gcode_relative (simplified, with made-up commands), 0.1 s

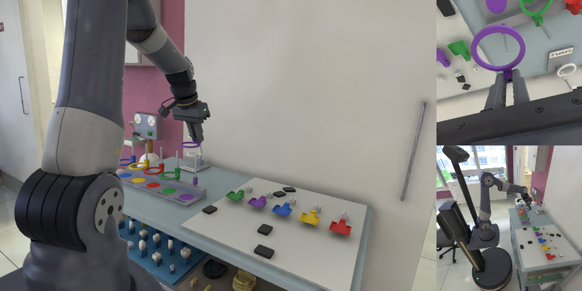R 535 142 203, 41 0 -91, -1 100 -1, 13. Base. Camera -121 -366 383, 81 53 -24, 55 -83 4

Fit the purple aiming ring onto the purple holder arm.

G91 G1 X-0.4 Y0.9 Z-5.2 A0.3 B0.3 C-0.1 S0.2
